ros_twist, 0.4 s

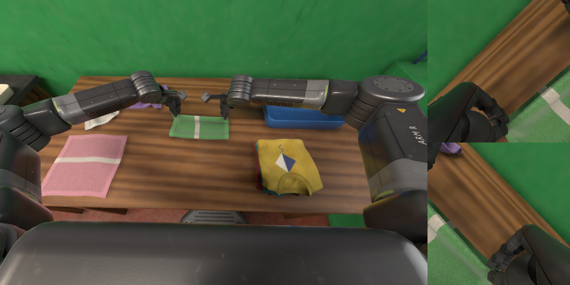R 514 -35 60, -9 0 -100, 98 18 -9, 0, tips 15 32 125, 24 47 125, 6 46 125, -10 43 56, -22 42 51. L 518 176 63, -9 0 -100, -98 17 8, 0, tips 14 -38 125, 23 -51 126, 7 -50 126, -10 -43 56, -22 -42 51. Base. Camera 82 2 565, 50 1 -87, 2 -100 0

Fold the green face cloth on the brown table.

right_twist: {linear: {x: -0.057, y: -0.002, z: 0.036}, angular: {x: 0.01, y: 0.41, z: -0.01}}
right_gripper: {position: 0.000}
right_thumb: {thumb_x: 0.000, thumb_y: 0.000, thumb_z: 0.000}
right_index: {index_x: 0.000, index_y: 0.000, index_z: 0.000}
right_middle: {middle_x: 0.000, middle_y: 0.000, middle_z: 0.000}
right_ring: {ring_x: 0.000, ring_y: 0.000, ring_z: 0.000}
right_little: {little_x: 0.000, little_y: 0.000, little_z: 0.000}
left_twist: {linear: {x: -0.062, y: -0.001, z: 0.038}, angular: {x: 0.00, y: 0.41, z: 0.00}}
left_gripper: {position: 0.000}
left_thumb: {thumb_x: 0.000, thumb_y: 0.000, thumb_z: 0.000}
left_index: {index_x: 0.000, index_y: 0.000, index_z: 0.000}
left_middle: {middle_x: 0.000, middle_y: 0.000, middle_z: 0.000}
left_ring: {ring_x: 0.000, ring_y: 0.000, ring_z: 0.000}
left_little: {little_x: 0.000, little_y: 0.000, little_z: 0.000}
cmd_vel: {linear: {x: 0.000, y: 0.000}, angular: {z: 0.000}}
